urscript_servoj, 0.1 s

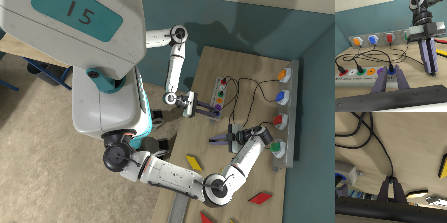R joints 86 34 -106 66 -60 94 -133, 432 -217 20, -53 18 -83, -32 -95 0, 14. L joints 79 9 -119 117 -1 -85 111, 470 -70 63, 85 -33 -40, -36 -93 0, 26. Torso joints 329. Base. Camera 234 -310 861, -1 35 -94, 98 -20 -8
servoj([1.4951, 0.5875, -1.8526, 1.1526, -1.0471, 1.6485, -2.3150]) # right
rq_move(226) # right
servoj([1.3776, 0.1624, -2.0753, 2.0392, -0.0254, -1.4815, 1.9364]) # left
rq_move(203) # left
set_torso([0.329])
set_base([0.000, 0.000, 0.0000])

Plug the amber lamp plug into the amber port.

servoj([1.4929, 0.5887, -1.8534, 1.1537, -1.0493, 1.6436, -2.3144]) # right
rq_move(255) # right
servoj([1.4357, 0.1920, -1.9889, 2.1356, 0.1359, -1.5138, 1.8768]) # left
set_base([0.000, 0.000, -0.0001])
